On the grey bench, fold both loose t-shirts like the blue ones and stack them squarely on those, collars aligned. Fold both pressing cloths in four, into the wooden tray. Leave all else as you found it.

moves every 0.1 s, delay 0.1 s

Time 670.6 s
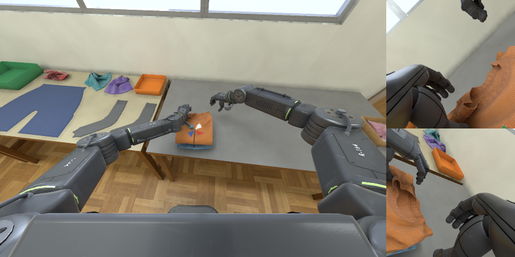C555 R532630380490599511435486575041t512512604i518566605m503566605r490567602l477568592e590570298 L493645379512590542475544414049t512492604i518430605m503430605r489429602l477427592e424593296 E500554

L499498509e507494507
L500497509499500500500
L499496508
L499495508
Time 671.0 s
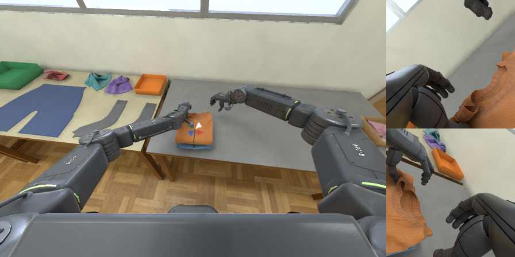C555 R532630380490599511435486575041t512512604i518566605m503566605r490567602l477568592e590570298 L493645383512590542475543413050t512492604i518430605m503430605r489429602l477427592e426591297 E500554

L499495506t501500500
L500496504
hold
hold
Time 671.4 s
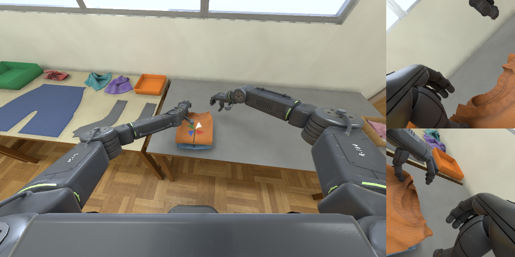C555 R532630380490599511435486575041t512512604i518566605m503566605r490567602l477568592e590570298 L493643385512590541475543413050t513492604i518430605m503430605r489429602l477427592e427590299 E500554

hold
Lt499500500
hold
L499498502499500500500
L498497505498500500500
L498496508498500501500
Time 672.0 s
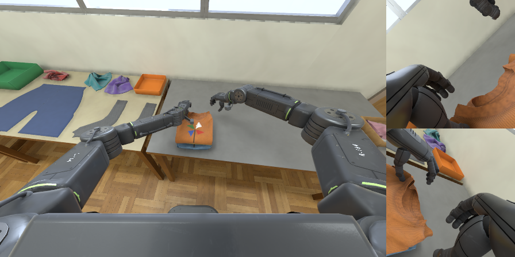C555 R532630380490599511435486575041t512512604i518566605m503566605r490567602l477568592e590570298 L493643386512591540475542413050t512492604i518430605m503430605r489429602l477427592e428589300 E500554

L497496510498500501500
L497498511497500501500
L497498512
L498499512497500501500
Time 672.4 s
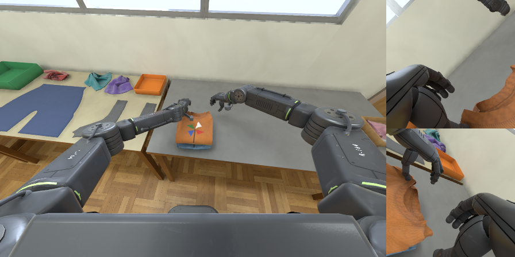C555 R532630380490599511435486575041t512512604i518566605m503566605r490567602l477568592e590570298 L492642389511592538474539412050t512492604i518430605m503430605r489429602l477427592e430587301 E500554

L498500512497500501500
L498501513496500501500
L499501513496500501500
L499501514496500501500
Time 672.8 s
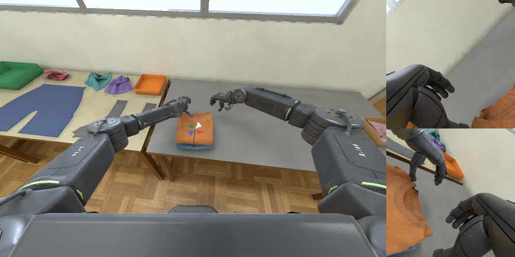C555 R532630380490599511435486575041t512512604i518566605m503566605r490567602l477568592e590570298 L492643393510594534474535410050t512492604i518430605m503430605r489429602l477427592e434584303 E500554

L499500514497500501500
L499500513497500501500
L499498511498500501500
L499495509498501501500
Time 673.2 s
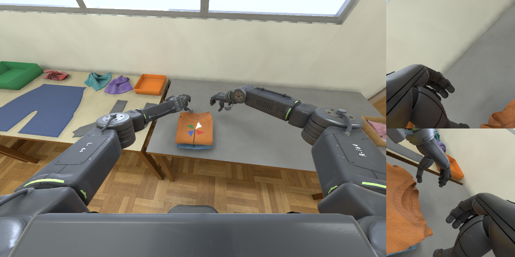C555 R532630380490599511435486575041t512512604i518566605m503566605r490567602l477568592e590570298 L491644399509595530473531409050t512492604i518430605m503430605r489429602l477427592e443581306 E500554

L500491507
L499489505498502500500
L499487503
L499485501498502501500
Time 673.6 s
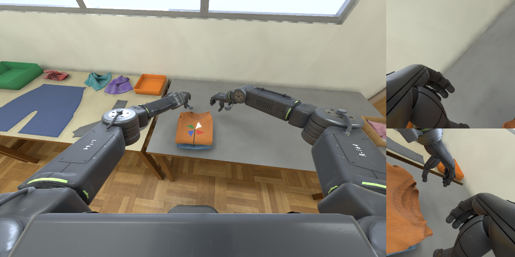C555 R532630380490599511435486575041t512512604i518566605m503566605r490567602l477568592e590569298 L491641402509596528472529409050t512492604i518430605m503430605r489429602l477427592e446578308 E500554

L499485499
hold
L498494497
L499497497
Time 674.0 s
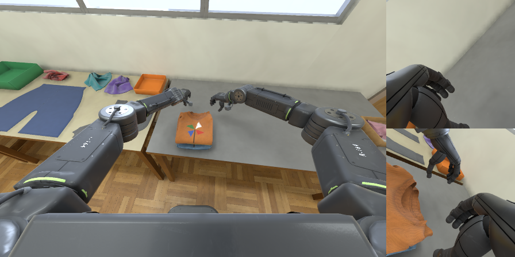C555 R532630380490599511435486575041t512512604i518566605m503566605r490567602l477568592e590570298 L491638402508596526470528409050t512492604i518430605m503430605r489429602l477427592e445575308 E500554

hold
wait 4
L499498496
hold
hold
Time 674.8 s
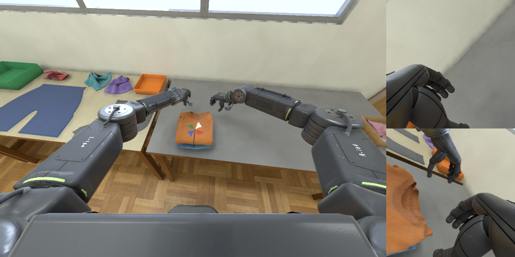C555 R532630380490599511435486575041t512512604i518566605m503566605r490567602l477568592e590570298 L491637402508596526470528409050t512492604i518430605m503430605r489429602l477427592e444575308 E500554

hold
hold
L499498493499499500500e497496501
L499496490498497500500t500499500l500501500
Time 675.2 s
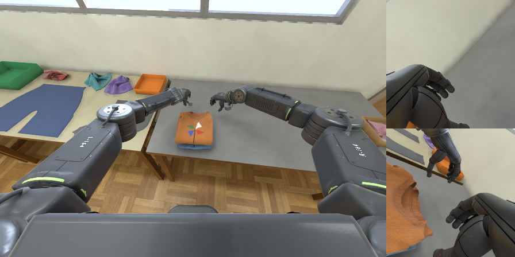C555 R532630380490599511435486575041t512512604i518566605m503566605r490567602l477568592e590570298 L491637402508596526470528409050t512492604i518430605m503430605r489429602l477427592e444575308 E500554

L498495485497495500500i500501500
L498494483496494501500i499500500r500501500l500501500
L498494480495493501500t500495500i500503500m500501500
L498495479495492501500t500498500i500502500m500502500r500502500l500501500
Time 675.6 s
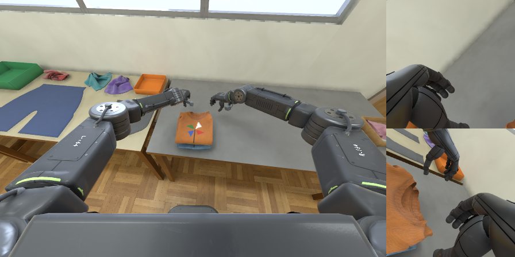C555 R532630380490599511435486575041t512512604i518566605m503566605r490567602l477568592e590570298 L491636398506597523475524406049t512491604i517430605m503430605r489430602l477428592e440573309 E500554

L499496477494491501500t500496500m500501500r500501500
L499497477493490501500t500501500m500501500l500501500
L499499477492490501500t500501500
L500501478492489501500t500501500m500501500r500501500l500501500
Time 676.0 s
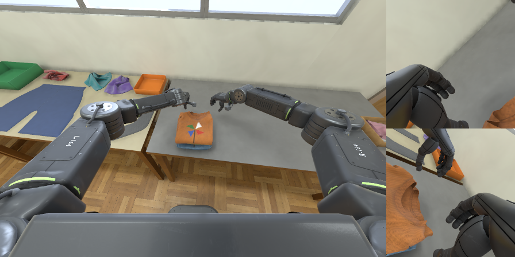C555 R532630380490599511435486575041t512512604i518566605m503566605r490567602l477568592e590570298 L490635391503598517485518403044t512489604i518432605m503431605r489431602l477429592e435573308 E500554

L501503479492490501500
L501504481493490501500
L502504484494492501500
L502504486495493501500e506499501
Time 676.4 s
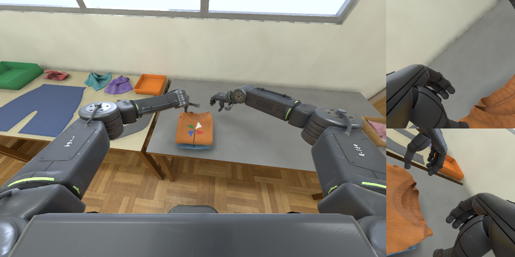C555 R532630380490599511435486575041t512512604i518566605m503566605r490567602l477568592e590570298 L491636383501600508498508400045t512489604i518432605m503432605r489432602l477430592e434573308 E500554

hold
hold
hold
hold
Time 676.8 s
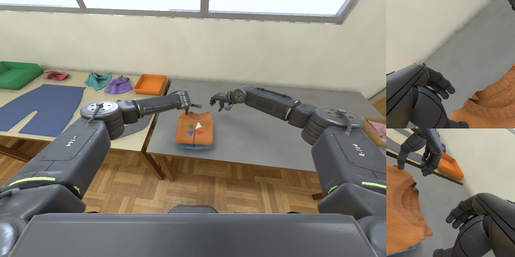C555 R532630380490599511435486575041t512512604i518566605m503566605r490567602l477568592e590570298 L491637381500600506501506400045t512489604i518432605m503432605r489432602l477430592e435572309 E500554

hold
hold
hold
L499500500
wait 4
L499500500499499499500i500501500
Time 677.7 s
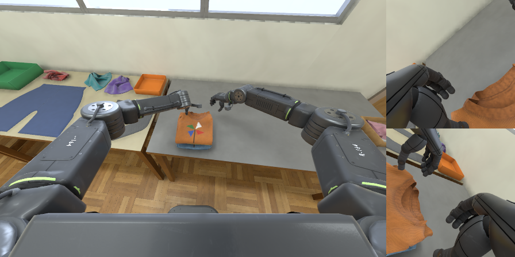C555 R532630380490599511435486575041t512512604i518566605m503566605r490567602l477568592e590570298 L491638382500600506501506400045t512489604i518432605m503432605r489432602l477430592e435572309 E500554

L498500502498498499500t500499500r500501500
L497502504497497499500m500501500
L497503504496497500500m500500501l500501500
L497505504496497500500m500501500
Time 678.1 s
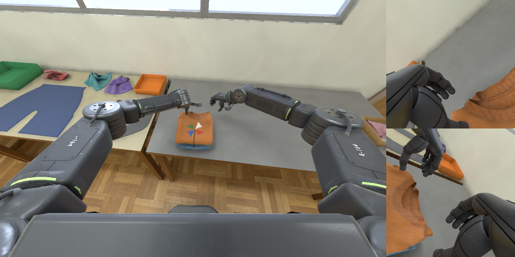C555 R532630380490599511435486575041t512512604i518566605m503566605r490567602l477568592e590570298 L490638383500600502504502400044t512489604i518433606m503432605r489432602l477431592e437573309 E500554

L497506504495496500500
L497508503495496500500i500501500
L497509502495496500500r500501500l500501500
L498510501496497500500t500495500i500503500m500501500
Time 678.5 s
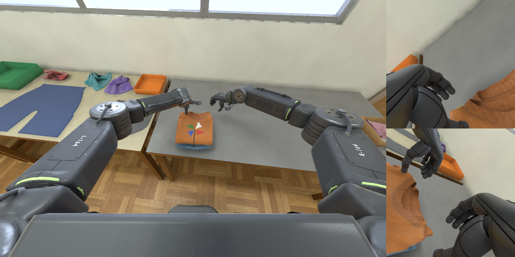C555 R532630380490599511435486575041t512512604i518566605m503566605r490567602l477568592e590570298 L490641384500600497508497400043t512488604i518433606m503433605r489433602l477431592e440573309 E500554

L498510500496497499500t500499500i500501500
L499510500497497499500t500496500i500503500m500501500
L499508499497497500500t500499500m500502500r500503500l500503500
L499506498498499500500t500497500m500501500
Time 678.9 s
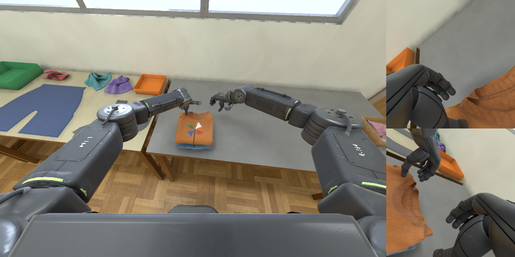C555 R532630380490599511435486575041t512512604i518566605m503566605r490567602l477568592e590570298 L489644385501600493511492401038t513485604i518435606m504434605r489433602l477432592e444575308 E500554

L499503497498499500500t501493499i500504499m500502500r500505500l500505500
L499501496t500497500i500503500m500504500l500503500
L500499496498500500500t500498500i500503500m500501500r500506500l500505500
L500499495m500501500r500503500l500502500
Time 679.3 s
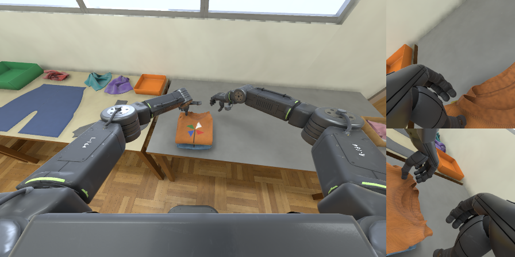C555 R532630380490599511435486575041t512512604i518566605m503566605r490567602l477568592e590570298 L489646384501600490512490401030t513481604i517439605m504437605r489438602l477437592e446576308 E500554

L500499495498500500500t500497500i500505500m500505500r500505500l500505500
Lt500496500m500505500l500503500
L499499496498500499500i500505500m500505500r500505500l500505500
L500499496t500496500i500504500m500505500
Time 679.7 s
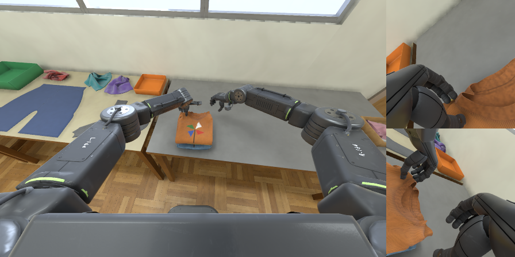C555 R532630380490599511435486575041t512512604i518566605m503566605r490567602l477568592e590570298 L490646383501599488512488401023t513478604i517444605m504441605r489444602l477442592e446576308 E500554

L500499495498500499500t500496500i500505500m500505500r500504500l500505500
L500499495498500500500m500505500r500503500
L499499495498500500500t500496500i500505500m500505500r500505500l500505500
L499499495498500500500t500496500m500505500
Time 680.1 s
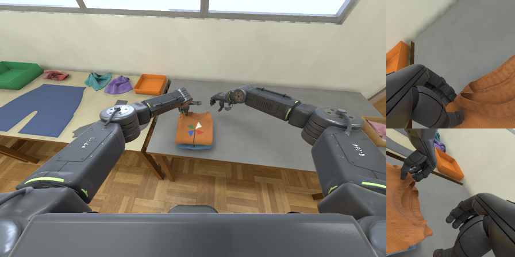C555 R532630380490599511435486575041t512512604i518566605m503566605r490567602l477568592e590570298 L490646382502599486512486402014t513475604i517449605m504447605r489448602l477447592e446576308 E500554

Lt499496500i500505500m500505500r500505500l500505500
L500499496498500500500t499496500i500506500m500505500r500506500l500506500
Lt500496500i500506500m500505500r500506500l500506500
L500499498t500495500i500506499m500505500r500506499l501506500
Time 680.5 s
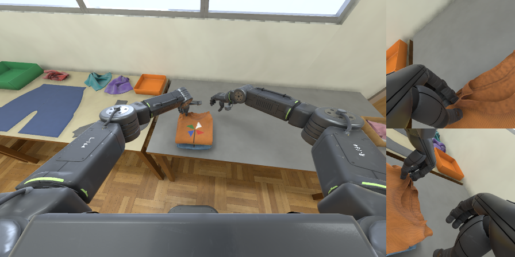C555 R532630380490599511435486575041t512512604i518566605m503566605r490567602l477568592e590570298 L490646381502599483512483402002t512470605i518455606m504454605r489456603l476454592e446576308 E500554

Lt500495500i500507498m500505500r500506499l501506500
Lt500494500m500505500
L499499498500500499500t500492499m500506499
Lt501491497m500503498
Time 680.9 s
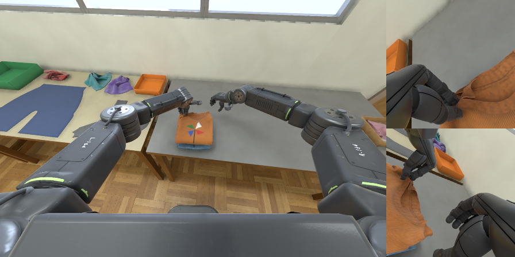C555 R532630380490599511435486575041t512512604i518566605m503566605r490567602l477568592e590570298 L490646381502599483512483402000t512470606i518458606m503457606r489461602l477460592e446576308 E500554

Lt501485495i499508497m500505497
L499499499500500500500t502481493i499510496m500506497
hold
hold
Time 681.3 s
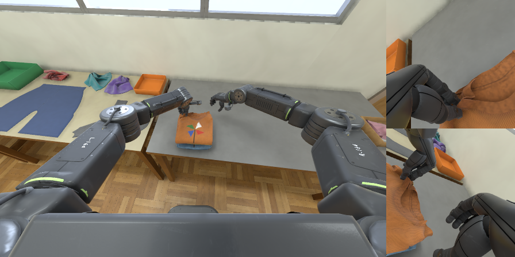C555 R532630380490599511435486575041t512512604i518566605m503566605r490567602l477568592e590570298 L490646381502599483512483402000t512469606i520458605m502459606r489462602l477460592e446576308 E500554

L499499498
L499499499
L499498500501501500500
L499498503
L498497504502502500500
L498497506502502500500
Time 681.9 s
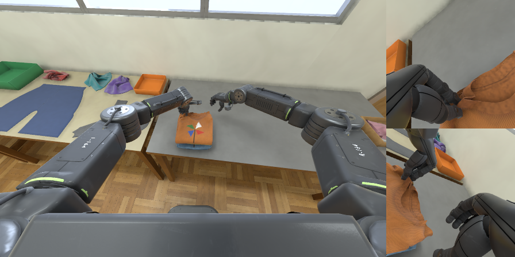C555 R532630380490599511435486575041t512512604i518566605m503566605r490567602l477568592e590570298 L490645382502599484511483402000t513469606i520458605m502459606r489462602l477460592e447576308 E500554

L498498507502503500500
L498498507503503500500
L498499507503503500500
L498500507503503500500
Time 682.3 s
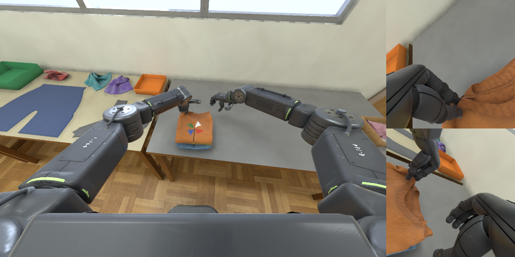C555 R532630380490599511435486575041t512512604i518566605m503566605r490567602l477568592e590570298 L490645385501599486508486401000t513469606i520458605m502459606r489462602l477460592e449576308 E500554

L498501507503502500500
L499501506502502500500
L499501505502502500500
L499501503
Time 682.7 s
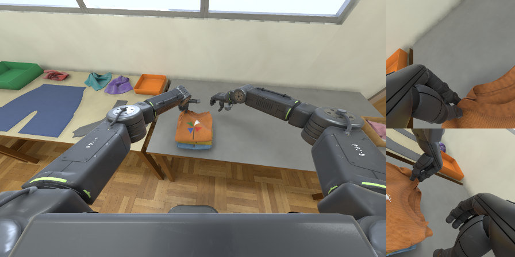C555 R532630380490599511435486575041t512512604i518566605m503566605r490567602l477568592e590570298 L489646388501599488506488401000t513469606i520458605m502459606r489462602l477460592e451576308 E500554

hold
L498499499501500501500
hold
hold
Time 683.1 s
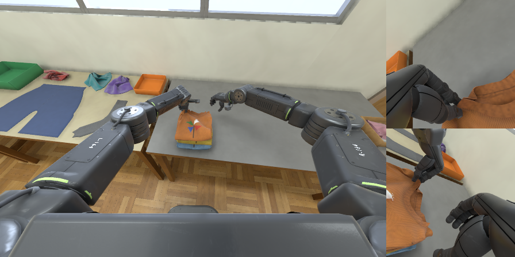C555 R532630380490599511435486575041t512512604i518566605m503566605r490567602l477568592e590570298 L489646389501599489504489401000t513469606i520458605m502459606r489462602l477460592e453576308 E500554

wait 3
L499499497
hold
hold
L498498497
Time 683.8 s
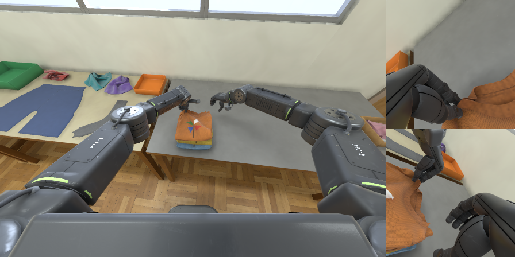C555 R532630380490599511435486575041t512512604i518566605m503566605r490567602l477568592e590570298 L489646389500599490504490401000t513469606i520458605m502459606r489462602l477460592e453576308 E500554

hold
hold
hold
L499499499503501500500
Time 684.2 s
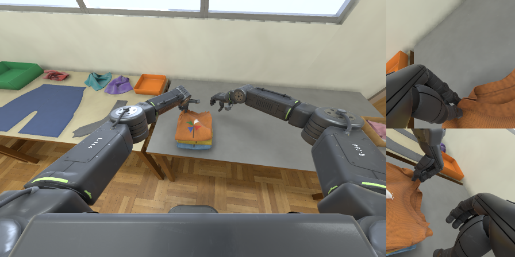C555 R532630380490599511435486575041t512512604i518566605m503566605r490567602l477568592e590570298 L489646389500599490505490401000t513469606i520458605m502459606r489462602l477460592e452576308 E500554

L499499500506502500500t501485495i497507497m501503498r500499501l500499500
L499499500508503500500t500495498i498499500m501497499r500493501l499494500
L499498501508504500500t500496499i498499500m501498499r500495500l500495500
L499498501508504500500t501502499i499493500m501493499r500492500l499491500
